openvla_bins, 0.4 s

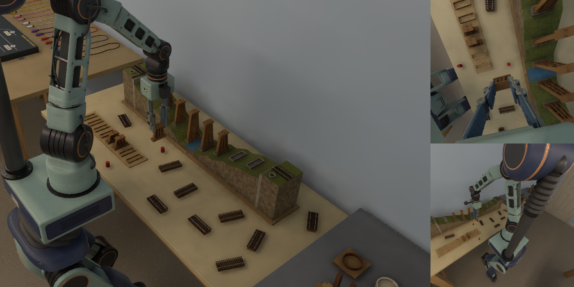R -195 -68 1640, -6 79 61, 76 -36 54, 34. Base. Camera 1112, 6 -79 -61

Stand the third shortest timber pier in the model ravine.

195 149 91 128 128 128 45 128 128 128
